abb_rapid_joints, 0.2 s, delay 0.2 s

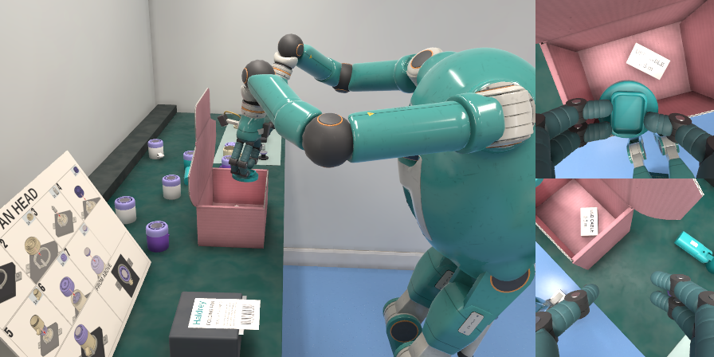R joints 62 63 -25 113 -103 89 -85, 512 -205 198, 34 29 -90, 74 -67 7, 53, tips 0 -36 146, 12 35 147, -12 34 147. L joints 91 36 -58 87 -104 97 -42, 532 42 157, 13 -3 -99, -31 -95 -1, 28, tips 0 26 130, 12 -19 131, -12 -19 130. Torso joints 458. Base. Camera 445 1124 607, 3 -92 -39, -100 -4 2
T_ROB_R: MoveAbsJ [61.6,62.8,-24.8,113.1,-102.8,89.4,-85.3], vmax, fine, tool0;
T_ROB_R: g_MoveTo 53.0;
T_ROB_R: Set_thumb [0.0,-35.5,145.7];
T_ROB_R: Set_index [11.5,34.7,146.8];
T_ROB_R: Set_middle [-11.5,34.5,146.8];
T_ROB_L: MoveAbsJ [91.3,36.3,-57.5,87.1,-103.8,97.3,-41.5], vmax, fine, tool0;
T_ROB_L: g_MoveTo 28.1;
T_ROB_L: Set_thumb [0.0,26.2,130.3];
T_ROB_L: Set_index [11.5,-18.9,130.8];
T_ROB_L: Set_middle [-11.5,-19.1,130.2];
Set_torso [458.4];
Set_base [0.0,0.0,0.0];

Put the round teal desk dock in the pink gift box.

T_ROB_R: g_MoveTo 53.2;
T_ROB_R: Set_thumb [0.0,-35.8,145.8];
T_ROB_R: Set_index [11.5,34.8,146.8];
T_ROB_R: Set_middle [-11.5,34.9,146.9];
T_ROB_L: MoveAbsJ [90.9,35.5,-58.0,86.6,-104.7,97.1,-38.2], vmax, fine, tool0;
T_ROB_L: g_MoveTo 13.0;
T_ROB_L: Set_thumb [0.0,18.2,127.3];
T_ROB_L: Set_index [11.5,-13.0,128.8];
T_ROB_L: Set_middle [-11.5,-15.1,129.2];
Set_base [0.1,0.1,0.0];
